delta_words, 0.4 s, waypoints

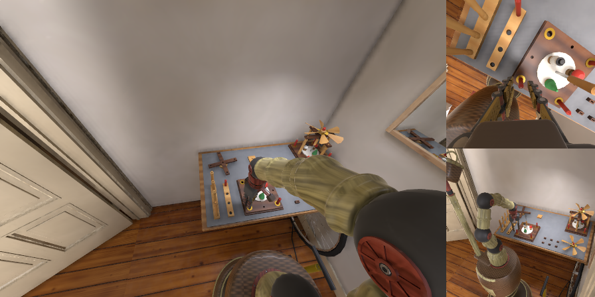R 137 713 324, 0 100 1, 74 -1 67, 34. Base. Camera 825, 0 72 69, 100 0 0

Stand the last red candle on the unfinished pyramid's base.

R left 97 up 32 away 110 cw 27 B500500500
